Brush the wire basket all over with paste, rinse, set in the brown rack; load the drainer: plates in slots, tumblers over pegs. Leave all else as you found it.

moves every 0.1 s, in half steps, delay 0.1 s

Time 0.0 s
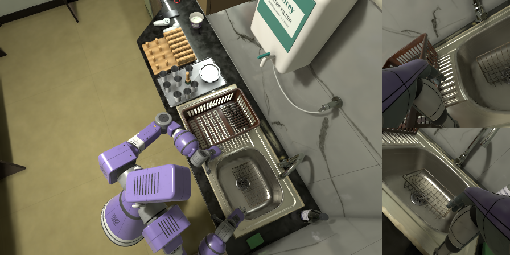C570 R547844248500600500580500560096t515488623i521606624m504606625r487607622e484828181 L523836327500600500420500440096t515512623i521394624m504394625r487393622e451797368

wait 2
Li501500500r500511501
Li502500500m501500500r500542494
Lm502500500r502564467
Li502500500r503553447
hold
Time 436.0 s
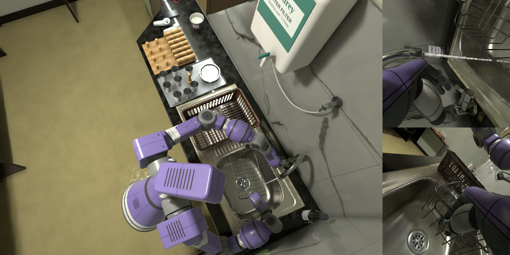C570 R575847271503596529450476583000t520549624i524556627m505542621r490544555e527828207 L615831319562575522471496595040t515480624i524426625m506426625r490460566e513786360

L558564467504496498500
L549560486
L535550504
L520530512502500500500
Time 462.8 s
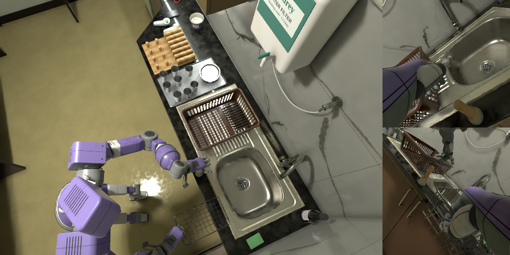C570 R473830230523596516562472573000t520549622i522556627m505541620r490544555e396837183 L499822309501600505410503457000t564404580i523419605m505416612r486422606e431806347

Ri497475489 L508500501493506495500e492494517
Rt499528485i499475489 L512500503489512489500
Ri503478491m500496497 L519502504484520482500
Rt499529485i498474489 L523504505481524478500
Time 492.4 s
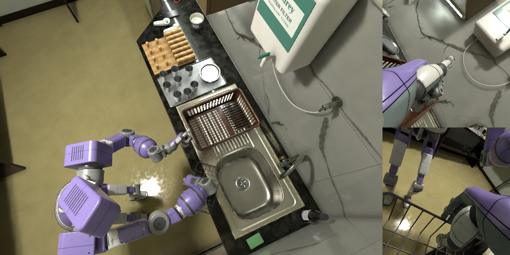C570 R490844289508600501409507540028t515525624i524569625m506569625r490540566e452785240 L496788337597495477477505403000t565405580i522460560m505461560r488463551e391831358

Ri500499500
hold
hold
hold
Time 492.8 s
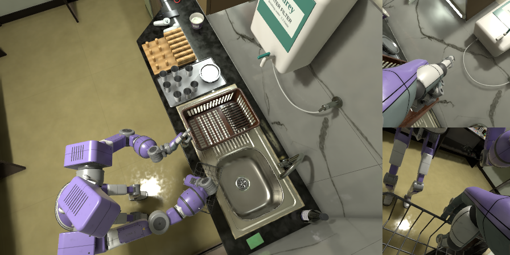C570 R490844289508600501409507540028t515525624i524568625m506569625r490540566e452785240 L496788337597495477477505403000t565405580i522460560m505461560r488463551e391831358

hold
hold
hold
hold
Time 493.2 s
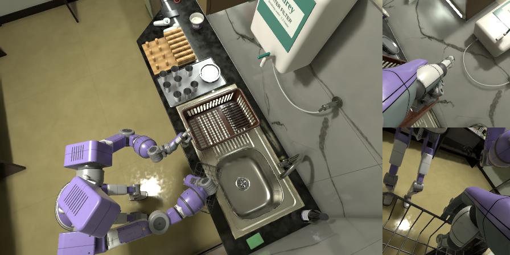C570 R490844289508600501409507540028t515525624i524568625m506569625r490540566e452785240 L496788337597495477477505403000t565405580i522460560m505461560r488463551e391831358

hold
hold
R498488500t500494500i500506500m500506500
R496474500
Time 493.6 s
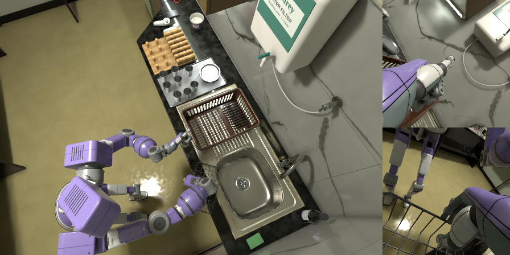C570 R490843289508600501409507540029t515525624i524569625m506570625r490540566e453785240 L496788337597495477477505403000t565405580i522460560m505461560r488463551e391831358

R494456501e511474474
R492444499e512468470
R492450499e509474477
R492468501
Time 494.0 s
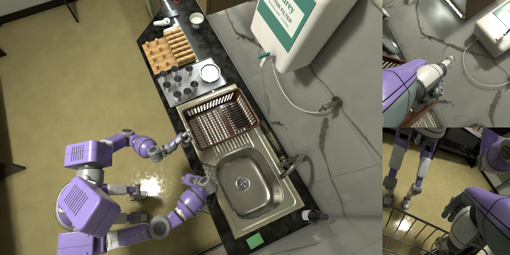C570 R488833289508600501409507540040t515520624i524574625m506575625r490540566e455779234 L496788337597495477477505403000t565405580i522460560m505461560r488463551e391831358

R496486500
hold
hold
R500500500
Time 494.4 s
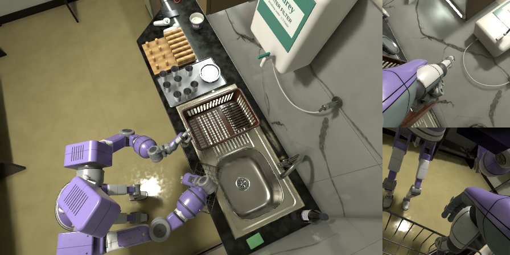C570 R488831289508600501409507541040t515520624i524574625m506575625r490540566e455779233 L496788337597495477477505403000t565405580i522460560m505461560r488463551e391831358

Rt500496501i500505501m500502500r500500501
Rt499487502i499512502m500510502r500498513
Rt500478501i498523501m499521502r499510539
Rt500474499i497523499m498524501r498547554
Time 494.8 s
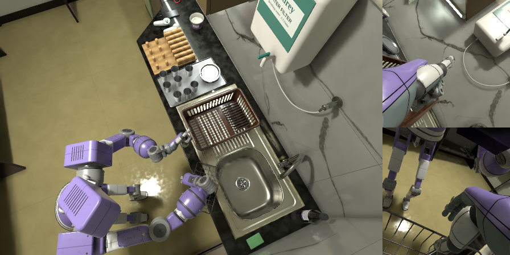C570 R488831289508600501409507540062t515508626i523587627m506584627r490538581e455779234 L496788337597495477477505403000t565405580i522460560m505461560r488463551e391831358

Rt500480497i498516498m498522498r498565542
Ri499510497r499550519
Rr500529500
Rr500511498
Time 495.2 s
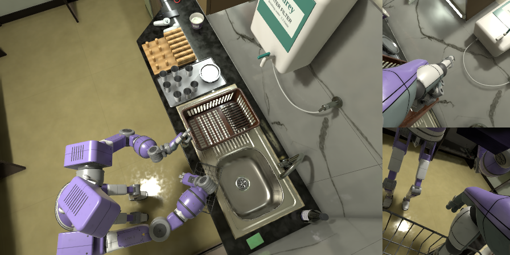C570 R488831289508600501409507540096t515489623i521604624m504606625r488600623e455779234 L496788337597495477477505403000t565405580i522460560m505461560r488463551e391831358

hold
R500500498500504500500t500510501i500491501m500494500r500497499
R497498492500510502500i500490502r500490500
R494498483500518504500m500494500r500494500
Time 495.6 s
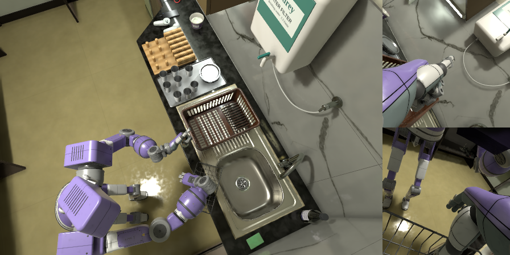C570 R487831288507600501410506544089t515496624i521598625m504602625r488601622e455779231 L496788337597495477477505403000t565405580i522460560m505461560r488463551e391831358

R490498471503528506500m500494500r500495500
R490496465503536506500i500499500
R488496465503538506500
R488496467503538506500
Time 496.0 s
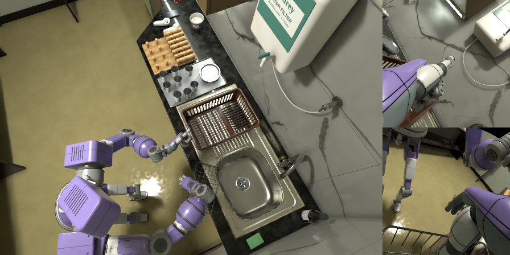C570 R485831282504600501423502564082t515498624i521595626m504596625r488596622e456782215 L496788336597495476477505403000t565405580i522460560m505461560r488463551e391831358

R490496467501538506500e491504427
R492496469501538508500e487500431
R490498471503538508500
R491500473501538506500
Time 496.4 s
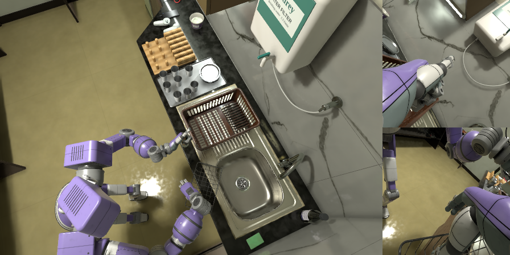C570 R483830275499600501445498583082t515498624i521595626m504596625r488596622e453783200 L496788337597495476477505403000t565405580i522460560m505461560r488463551e391831358

R495498472500540504500
R495496474501540506500
R495498476501538506500
R497498478499538506500
